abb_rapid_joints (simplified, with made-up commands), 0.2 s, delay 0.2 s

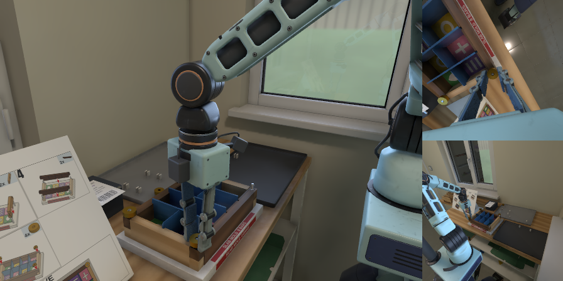R joints -84 35 -55 113 37 51 116, 366 281 883, 0 0 -100, -95 30 0, 28. Torso joints 301. Base. Camera 128 668 1237, 45 -82 -35, -87 -49 2
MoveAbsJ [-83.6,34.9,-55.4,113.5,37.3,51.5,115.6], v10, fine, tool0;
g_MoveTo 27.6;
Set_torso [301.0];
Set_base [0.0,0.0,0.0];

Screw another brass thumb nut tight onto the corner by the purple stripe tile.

MoveAbsJ [-83.3,34.8,-55.0,113.6,37.2,51.3,114.5], v10, fine, tool0;
g_MoveTo 38.8;
